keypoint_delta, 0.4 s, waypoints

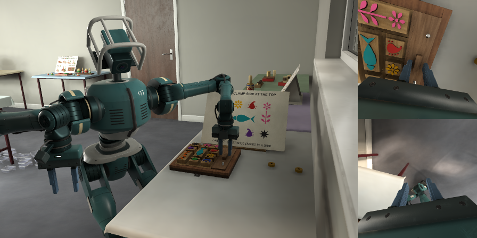R -339 412 745, -1 100 0, -99 -1 -12, 46. L 184 523 1206, 0 100 0, 92 0 -38, 28. Base. Camera 580, -1 29 96, 100 4 0

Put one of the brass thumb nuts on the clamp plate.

L531465494515499500485499500 B500500500
